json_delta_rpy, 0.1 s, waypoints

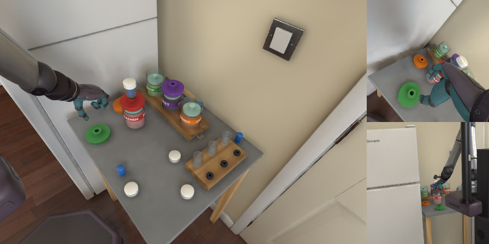R 420 30 122, 0 0 -100, 100 7 0, 52, tips 15 14 125, 24 80 125, 6 80 125, -10 40 66, -22 39 60. Camera 171 -468 630, 58 34 -74, 57 -82 7

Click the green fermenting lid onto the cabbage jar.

{"arm": {"position": {"x": -11.9, "y": 2.7, "z": -55.5}, "rotation": {"roll": 1.0, "pitch": -0.5, "yaw": -2.5}, "thumb": {"thumb_x": 0.0, "thumb_y": 0.2, "thumb_z": 0.1}, "index": {"index_x": 0.9, "index_y": 0.0, "index_z": -0.7}, "middle": {"middle_x": 0.0, "middle_y": -0.1, "middle_z": 0.0}, "ring": {"ring_x": 0.0, "ring_y": -0.1, "ring_z": 0.0}, "little": {"little_x": 0.2, "little_y": 0.0, "little_z": 0.1}}}
